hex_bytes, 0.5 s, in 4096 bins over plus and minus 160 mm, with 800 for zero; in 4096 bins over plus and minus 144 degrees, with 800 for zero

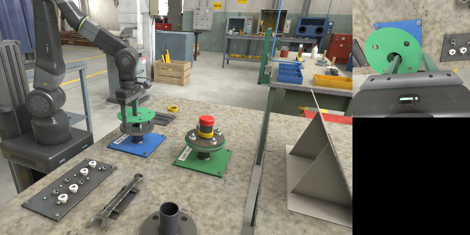R -173 380 868, 0 100 0, -38 0 -93, 63. Base. Camera 523, 1 40 92, 100 -3 0

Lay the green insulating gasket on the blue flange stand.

8007EF98A7FF80080784F800800800
